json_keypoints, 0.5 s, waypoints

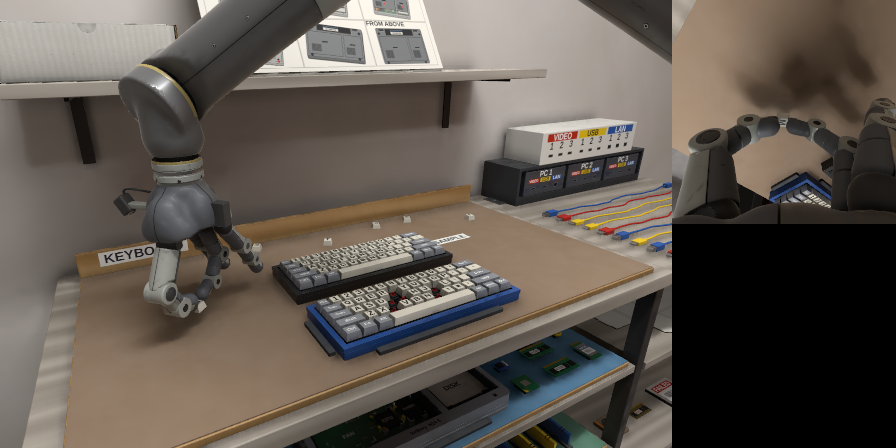R 697 77 46, 1 0 -100, 37 -93 0, 7, tips 0 -18 158, 30 115 165, 0 13 160, -30 117 163. Base. Camera 203 349 352, 61 -71 -35, -76 -65 -2
{"arm": {"points": [695.6, 76.9, 166.2, 691.5, 89.6, 46.2, 701.6, 64.3, 46.3], "thumb": [0.0, -17.6, 158.2], "index": [30.3, 115.3, 165.0], "middle": [0.0, 12.9, 160.3], "ring": [-30.3, 117.2, 163.4]}, "base": [0.0, 0.0, 0.000]}

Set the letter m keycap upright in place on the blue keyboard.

{"arm": {"points": [596.5, -17.6, 187.5, 588.8, -13.0, 67.4, 605.9, -23.3, 67.6], "thumb": [0.0, -14.8, 157.2], "index": [30.3, 118.1, 162.5], "middle": [0.0, 9.8, 158.6], "ring": [-30.3, 113.7, 166.1]}, "base": [0.1, 0.0, 0.000]}
